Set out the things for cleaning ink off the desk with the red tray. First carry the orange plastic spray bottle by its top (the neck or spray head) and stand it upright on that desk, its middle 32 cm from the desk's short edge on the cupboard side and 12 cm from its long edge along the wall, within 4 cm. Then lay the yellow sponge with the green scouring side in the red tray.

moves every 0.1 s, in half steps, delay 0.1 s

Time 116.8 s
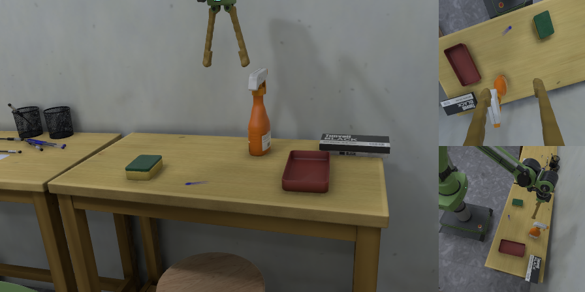C519 R499538506500600500409500541088e433427387

R411554472500492502500
R413558473500492502500
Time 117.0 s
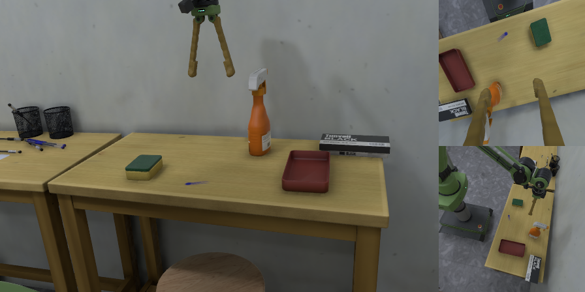C519 R489543503501600501408501538088e429425384

R417560475498492502500
R417560473498492502500
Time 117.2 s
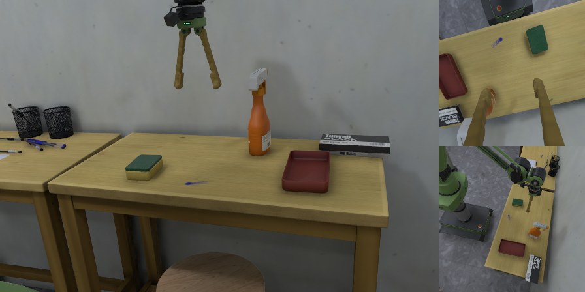C519 R481550501501600501407501536088e426423382

R419562475500492502500
R419564475500494502500
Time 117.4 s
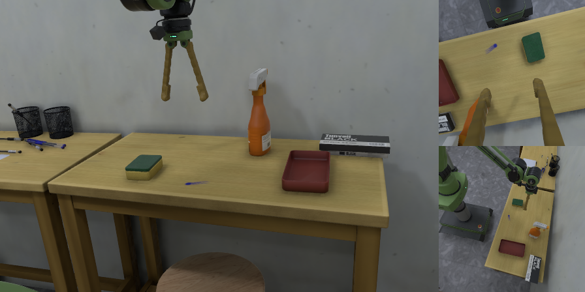C519 R472556498501600500406501533088e424423382

R419564475500494502500
R421564475500492502500
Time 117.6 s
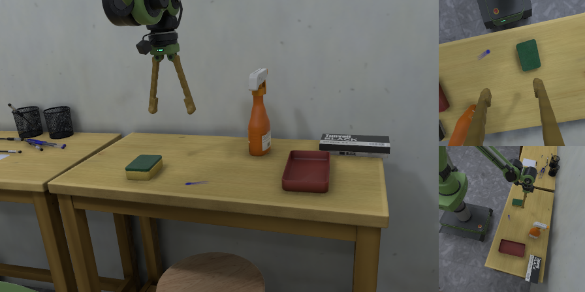C519 R464563495501600500405500531088e422423382

R427560475500492502500
R433552477500492502500
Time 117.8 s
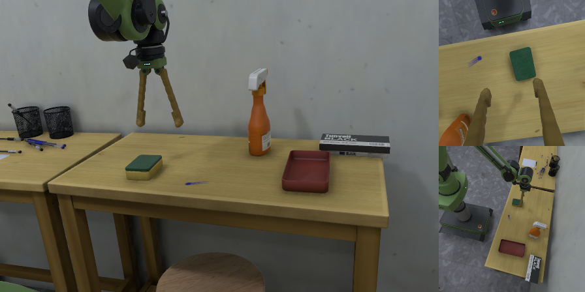C519 R456570493501600501404500528088e420423383

R449540484
R464526489498496502500
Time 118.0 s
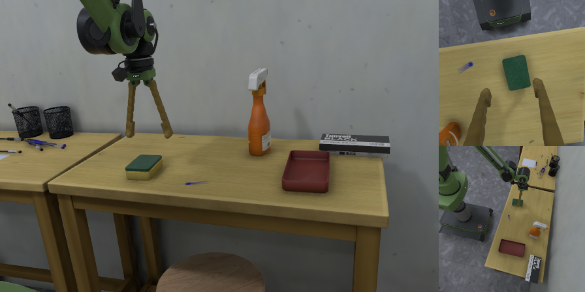C519 R449576491500600501403500525088e418423385

R482512493
hold
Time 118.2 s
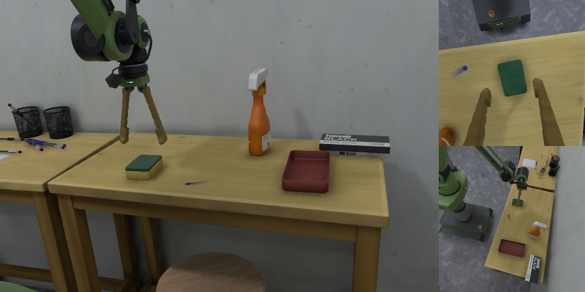C519 R446579490500600500403500524088e418424386

hold
hold
